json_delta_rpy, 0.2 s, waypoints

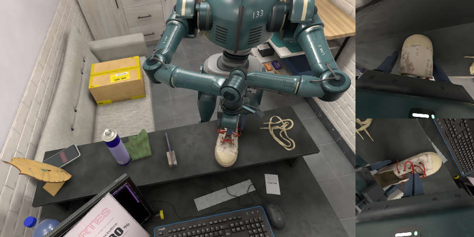R 476 5 112, 1 4 -100, 99 -10 0, 2. L 384 9 25, 44 -4 -90, 10 99 1, 83. Base. Camera 951 -30 785, -59 -19 -79, -20 98 -9

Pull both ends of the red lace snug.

{"right": {"position": {"x": -10.5, "y": 1.5, "z": -13.6}, "rotation": {"roll": 0.0, "pitch": 0.1, "yaw": 0.0}, "grip": 0.00}, "left": {"position": {"x": 0.1, "y": -0.3, "z": -0.1}, "rotation": {"roll": -0.1, "pitch": 0.0, "yaw": 0.0}, "grip": 0.80}}
